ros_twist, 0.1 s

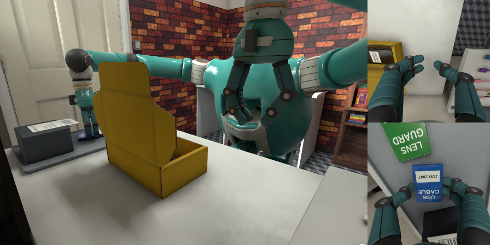R 605 -310 22, 0 0 -100, 25 97 0, 50, tips 0 -35 145, 12 33 146, -12 32 147. L 528 230 159, 0 1 -100, 1 100 1, 19, tips 0 19 145, 12 -18 146, -12 -18 147. Base. Camera 851 371 252, -69 -66 -30, -69 72 -2

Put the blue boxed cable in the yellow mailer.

right_twist: {linear: {x: -0.037, y: 0.047, z: 0.192}, angular: {x: -0.06, y: 0.03, z: 0.03}}
right_gripper: {position: 0.035}
right_thumb: {thumb_x: 0.000, thumb_y: 0.000, thumb_z: 0.000}
right_index: {index_x: 0.000, index_y: 0.000, index_z: 0.000}
right_middle: {middle_x: 0.000, middle_y: 0.000, middle_z: 0.000}
left_twist: {linear: {x: 0.000, y: 0.000, z: 0.000}, angular: {x: 0.00, y: 0.00, z: 0.00}}
left_gripper: {position: 0.019}
left_thumb: {thumb_x: 0.000, thumb_y: 0.000, thumb_z: 0.000}
left_index: {index_x: 0.000, index_y: 0.000, index_z: 0.000}
left_middle: {middle_x: 0.000, middle_y: 0.000, middle_z: 0.000}
cmd_vel: {linear: {x: 0.000, y: 0.000}, angular: {z: 0.00}}
